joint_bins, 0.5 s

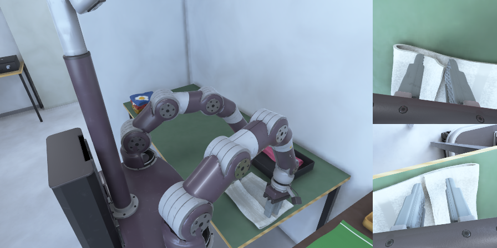R joints -9 61 9 83 0 40 -81, 457 -129 819, -23 -4 -97, -97 1 23, 33. L joints -14 49 34 64 0 45 -76, 458 92 823, -21 6 -98, 98 1 -21, 33. Torso joints 742. Base. Camera -87 -533 1629, 38 77 -52, 87 -48 -7

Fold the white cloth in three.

130 130 125 119 129 119 125 89 131 130 125 121 128 117 125 89 128 128 128 128
